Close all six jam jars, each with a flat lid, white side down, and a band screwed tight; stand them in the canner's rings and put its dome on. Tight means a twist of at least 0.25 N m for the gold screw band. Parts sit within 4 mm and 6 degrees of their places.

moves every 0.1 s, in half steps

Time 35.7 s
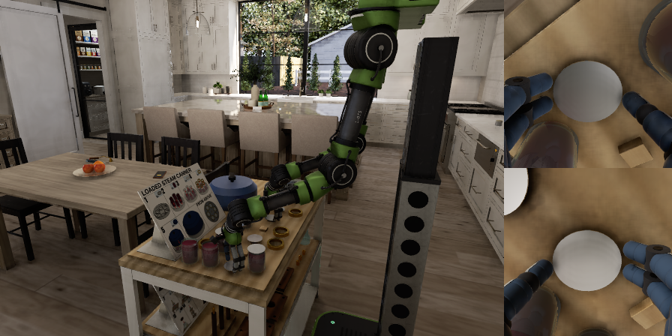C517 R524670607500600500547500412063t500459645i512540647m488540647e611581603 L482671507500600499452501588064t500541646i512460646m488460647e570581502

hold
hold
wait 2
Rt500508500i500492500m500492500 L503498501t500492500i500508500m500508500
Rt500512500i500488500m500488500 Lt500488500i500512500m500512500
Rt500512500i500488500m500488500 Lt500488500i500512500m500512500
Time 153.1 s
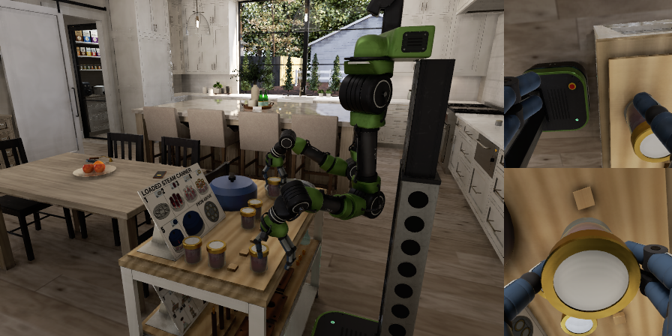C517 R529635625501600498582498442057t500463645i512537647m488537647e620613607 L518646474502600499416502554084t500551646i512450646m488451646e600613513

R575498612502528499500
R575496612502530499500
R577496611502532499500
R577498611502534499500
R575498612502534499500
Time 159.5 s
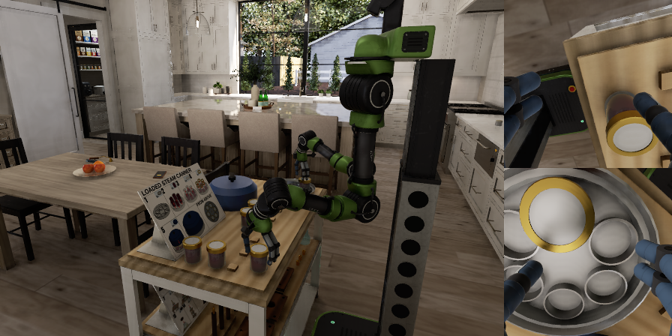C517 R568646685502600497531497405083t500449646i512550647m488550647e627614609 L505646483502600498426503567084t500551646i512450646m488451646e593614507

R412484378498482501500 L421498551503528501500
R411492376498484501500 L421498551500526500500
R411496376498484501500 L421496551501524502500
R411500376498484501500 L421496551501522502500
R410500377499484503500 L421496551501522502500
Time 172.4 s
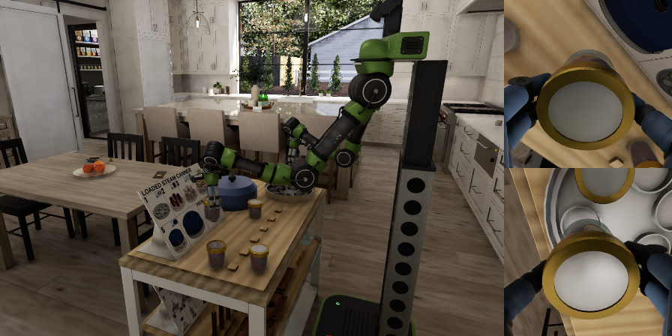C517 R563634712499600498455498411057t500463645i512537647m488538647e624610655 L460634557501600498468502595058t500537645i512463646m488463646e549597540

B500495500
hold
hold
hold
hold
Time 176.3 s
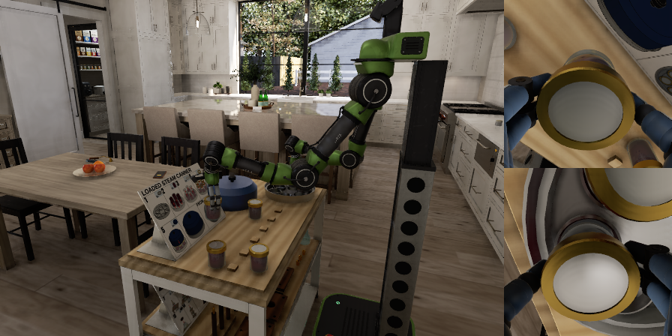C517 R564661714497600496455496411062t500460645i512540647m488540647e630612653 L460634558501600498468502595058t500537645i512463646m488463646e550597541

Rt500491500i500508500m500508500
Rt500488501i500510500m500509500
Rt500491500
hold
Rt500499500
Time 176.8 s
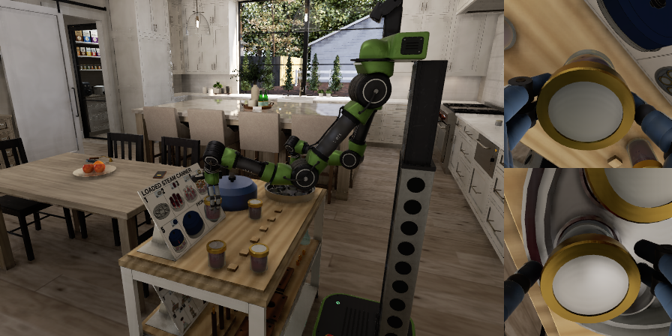C517 R565661714497600496455496411083t500449645i512549647m488549647e630612653 L460634558501600498468502595058t500537645i512463646m488463646e550597541

R503496501 L511496517500502500500
R503492501 L525496542500506500500
R503484501 L542496572500508500500
R503478501 L555494594500510500500
R503468501 L564494610500508500500
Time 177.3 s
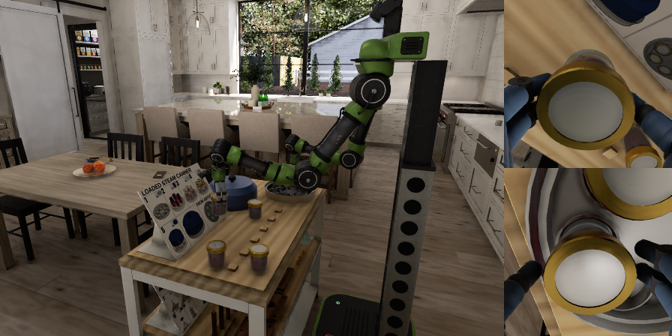C517 R565659714498600496455496411083t500449645i512550647m488549647e630612653 L466634569501600498472502596058t500537645i512463646m488463646e554599545

R502460499 L566494616500508500500
R508454499500502500500 L566496616500506500500
R519454499 L566496616
R536462498500506500500 L566496616500504500500
R551472499500508500500 L566496616500506500500
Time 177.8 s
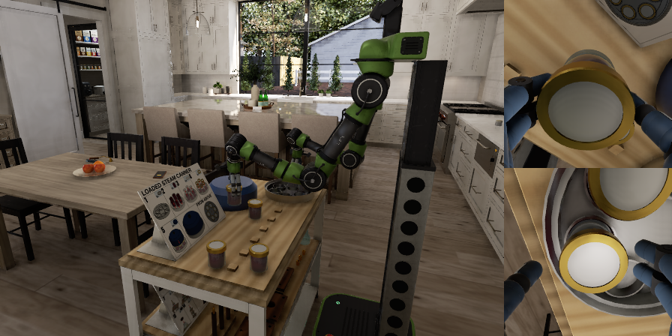C517 R568649714497600497453496412083t500449645i512550647m488549647e631612653 L481634597500600497477503597058t500537645i512463646m488463646e563603554

R560482500500512500500 L566496616502506499500
R565486500499512498500 L568496615502506499500
R565490500499514498500 L566496616503506501500
R565492500502514499500 L565496614501506502500
R566496499502514499500 L566496616500506500500
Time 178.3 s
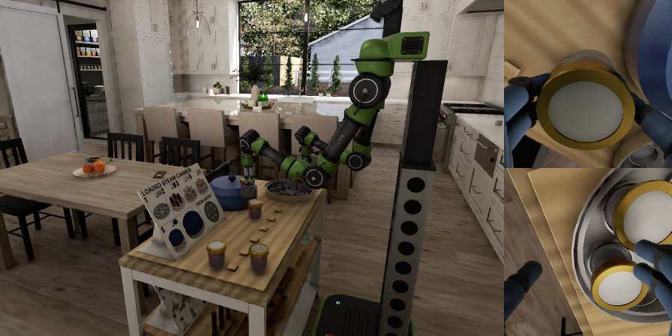C517 R582647715497600497445496417083t500449645i512550647m488549647e638613649 L496634623500600497481503598058t500537645i512463646m488463646e568604562

R566496497502514499500 L565496614500506500500
R566496497499516498500 L566496616
R564496498499516498500 L565496614502504499500
R565498500499516498500 L565496614
R566498497502516499500 L565496614
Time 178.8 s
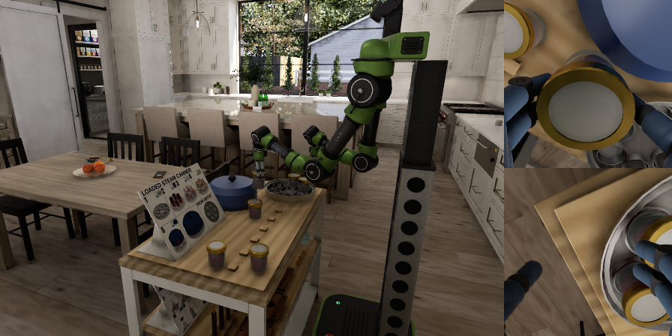C517 R596646714498600497435496424083t500449645i512550647m488549647e644614644 L510634649501600497484503599058t500537645i512463646m488463646e571602572

R566498497502518499500 L565496614503502501500
R566498497502518499500 L567498613
R562498499499518498500 L567500613
R557498497499518498500 L565504614
R549498498502516499500 L564514612
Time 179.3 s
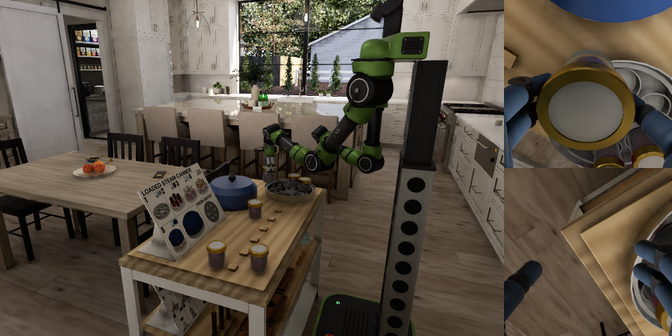C517 R610646714497600498425497434083t500449645i512550647m488549647e649614639 L525635675500600498485502599058t500537645i512463646m488463646e573597586

R542498498502514499500 L563526608
R535498497502512499500 L553538589
R527498498 L537546560
R518498497499506498500 L519540531
L509522511
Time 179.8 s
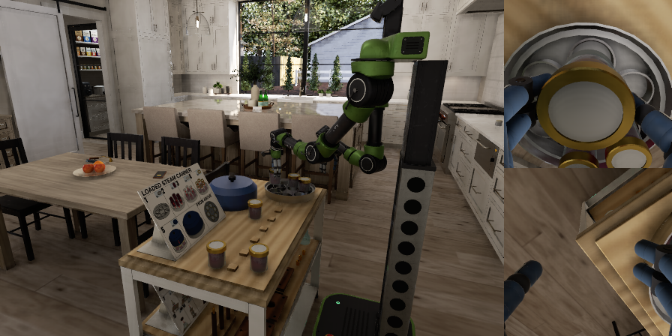C517 R616646715498600499421497439083t500449645i512550647m488549647e651613636 L534644691500600497485503599058t500538645i512463646m488463646e575590597

hold
hold
L500496496
hold
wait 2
R501498493 L500496494
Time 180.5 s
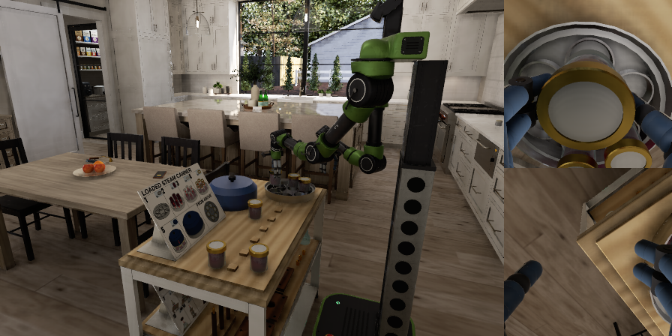C517 R616646714498600498420498439083t500449645i512550647m488549647e650613636 L534645691500600498485502599058t500538645i512463646m488463646e575590597

hold
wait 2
L501494497
Lt500472494i500525493m500526493
L499498498
L498516501498500501500
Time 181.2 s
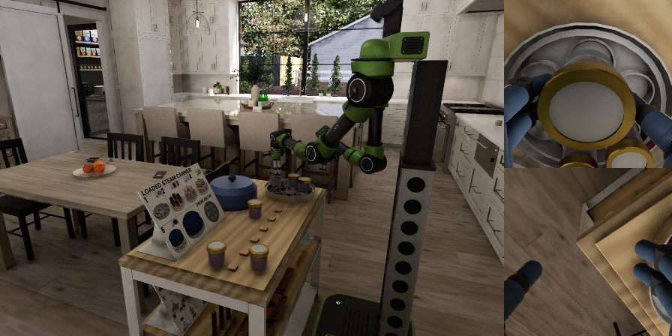C517 R616646714498600498420498439083t500449645i512550647m488549647e651613636 L534645691500600498485502599058t500538645i512464646m488464646e575590597

L498540501496500500500
L498562501
L500572500496500501500
L501560497
L503542497
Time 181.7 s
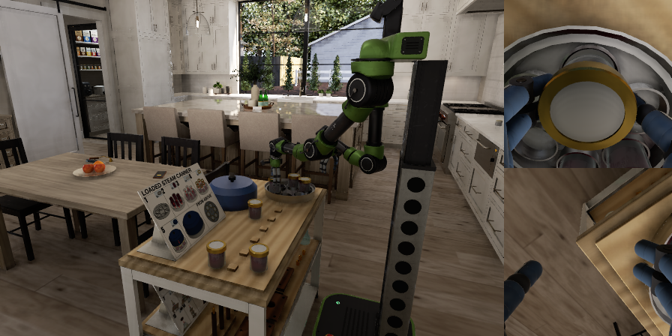C517 R616646714498600498420498439083t500449645i512550647m488549647e651613636 L533658691500600495485505599058t500539645i512464646m488464646e574587600

L501518497
hold
hold
hold
hold
L501496497500500500500
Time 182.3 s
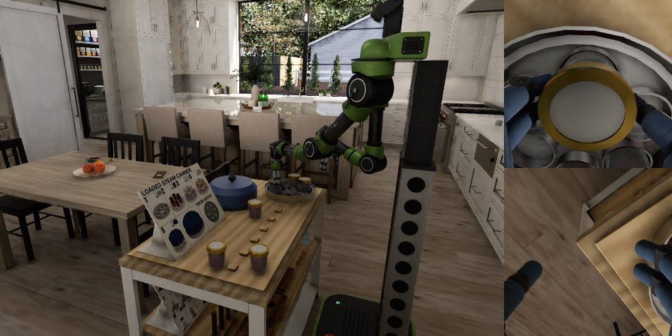C517 R616646714498600498420498439083t500449645i512550647m488549647e651613636 L533660691499600496485504599058t500539645i512464646m488464646e574586600

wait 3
R501498497
hold
L501496497
hold
L501498497t500478496i500517496m500518496
L501502497t500494499i500505499m500505499
L501504497t500501500i500499500m500499500
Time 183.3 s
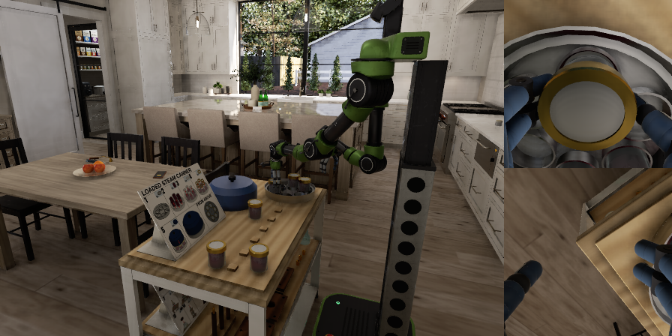C517 R616646714498600498420498439083t500449645i512550647m488549647e651613636 L533660691499600496485504599059t500539645i512463646m488464646e574586600

Lt500503500i500498500m500498500
Lt500504500i500497500m500497500
Lt500504500i500496500m500495500
Lt500511500i500488500m500488500
Lt500509500i500490500
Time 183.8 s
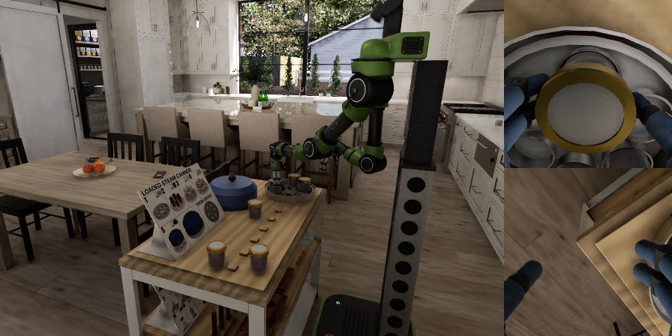C517 R616646714498600498420498439083t500449645i512550647m488549647e651613636 L533661691500600496485504599071t500545645i512458646m488457646e574586600

Lt500506500
Li500497500m500497500
L501494497
R504498499 L501476497
R506498500500502500500 L501456491
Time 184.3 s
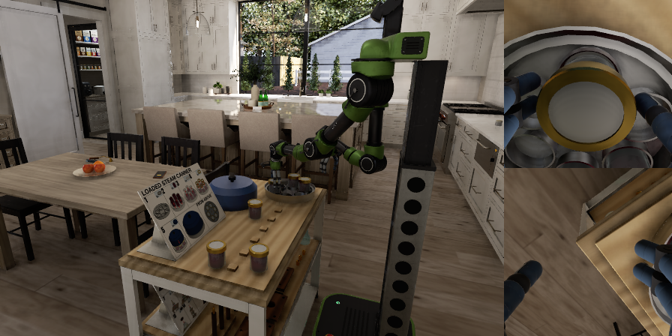C517 R616646714498600498420498439083t500449645i512550647m488549647e651613636 L533660691499600496485504599084t500551645i512450646m488450646e574586600

R508498499 L499430470500498500500
R510498498500504500500 L494420442
R511498500 L489434403499496498500
R511498500503504501500 L483458371499496498500
R513498501503504501500 L482480352
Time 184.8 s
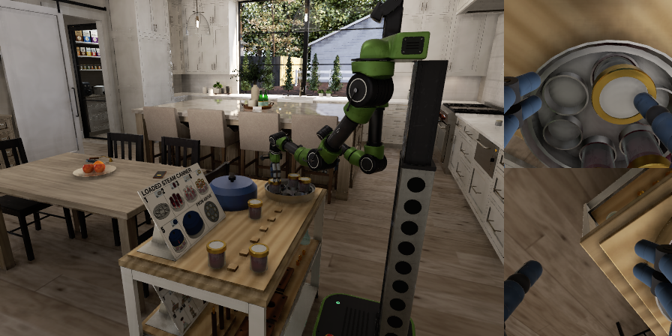C517 R618646714498600498419497441083t500449645i512550647m488549647e651613635 L532647680500600496484504599084t500551645i512450646m488450646e577597587

R513498501500506500500 L480490349
R516498502500506500500 L482496348
R517500504500506500500 L482498348
R519500503500506500500 L482500348
R519498503500506500500 L479500347500498500500
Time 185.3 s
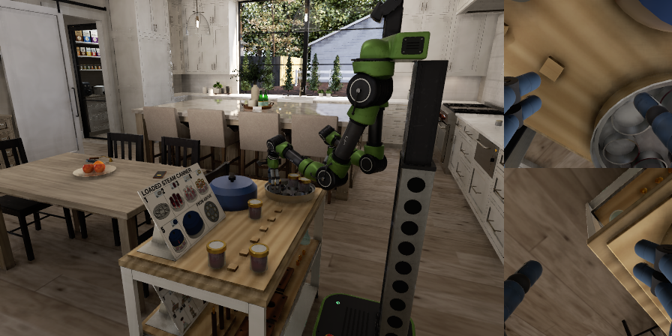C517 R622646715498600499417497445083t500449645i512550647m488549647e651613635 L526645644500600496483504598084t500551645i512450646m488450646e584609564

R520498503500508500500 L479500347500496500500
R521498504502508499500 L479500347500492500500
R523498504502508499500 L482500348499492498500
R524498506500508500500 L483500350499490498500
R524498506500510500500 L481500350498488501500
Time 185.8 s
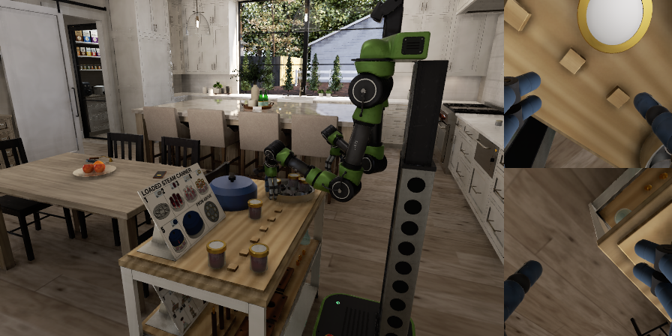C517 R626646717498600499413497450083t500449645i512550647m488549647e650613634 L522645611500600498478502598084t500551645i512450646m488450646e593613548

R522500506500510500500 L480502349498484501500
R521500504500508500500 L480502349498482501500
R521498504500508500500 L480500349500480500500
R521498504 L480500349500480500500
R519498503502506499500 L480500349497478499500
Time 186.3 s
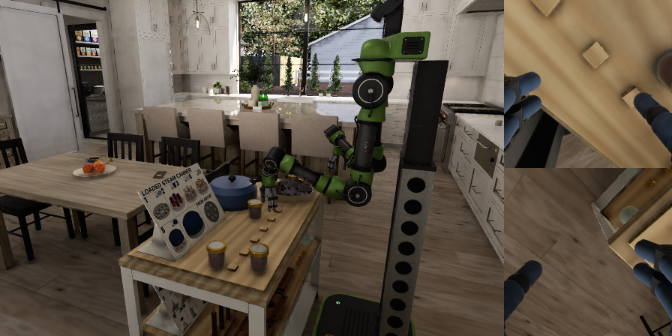C517 R631646718497600499410497456083t500449645i512550647m488549647e649613635 L517645578500600498465502594084t500551645i512450646m488450646e602614541

R517500504501506497500 L480502349497476499500
R516500502499506498500 L480502349498476501500
R514500503500506500500 L480500349498476501500
R514498503500506500500 L480500349498476501500
R514498503 L480500349498476501500
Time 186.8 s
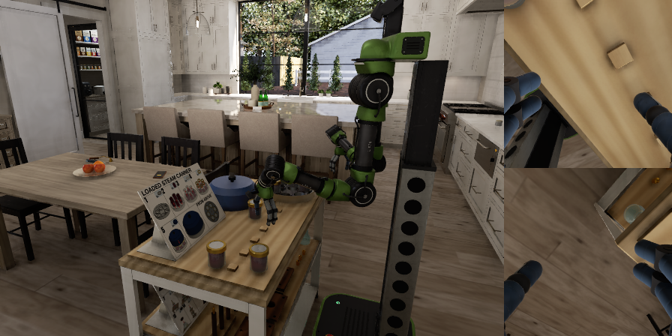C517 R634646719498600499408498460083t500449645i512550647m488549647e649613635 L512645545501600499449502586084t500551645i512450646m488450646e602614540

R513498501500504500500 L482500348500476500500
R511500500 L481500350500476500500
R509500501 L482500359497476499500
R507500501500502500500 L485500381498480501500
R507498501 L490500411498484501500
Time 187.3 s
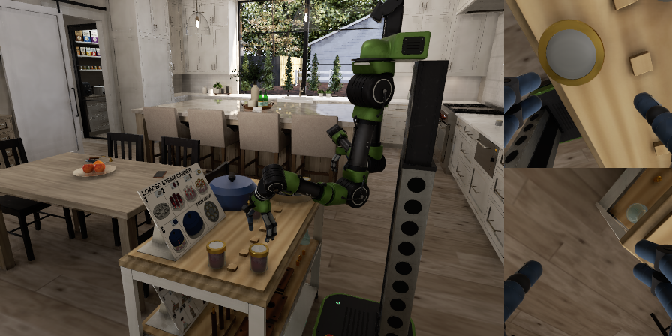C517 R636646719498600499408498462083t500449645i512550647m488549647e649613635 L508645514501600499434501576084t500551645i512450646m488450646e593613536

R507498501500502500500 L495500450
L500498478
R503500501
hold
hold
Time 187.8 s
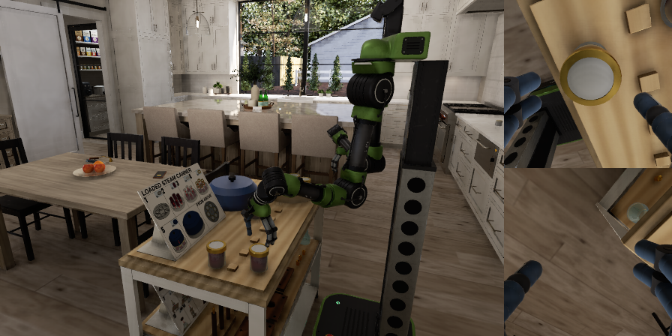C517 R636646720498600499407498462083t500449645i512550647m488549647e648614635 L507645508501600499431502573084t500551645i512450646m488450646e591613534

hold
hold
L503500501
R503500501
L503500501
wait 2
L500532500
